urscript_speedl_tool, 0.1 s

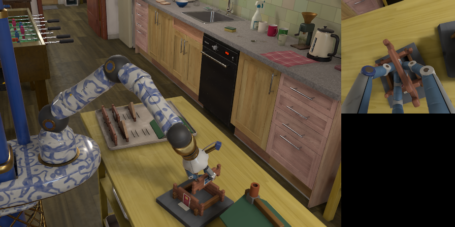R 150 764 969, 42 84 34, -15 43 -89, 15, tips 0 -15 145, 16 9 146, -13 6 145. Base. Camera 900, 2 47 88, 100 -4 0

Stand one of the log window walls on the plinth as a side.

speedl(in_tool([0.036, 0.086, 0.045, -0.10, 0.06, 0.16]), a=5)
rq_move(253)
set_thumb([0.000, 0.000, 0.000])
set_index([0.000, 0.000, 0.000])
set_middle([0.000, 0.000, 0.000])
set_base([0.000, 0.000, 0.00])
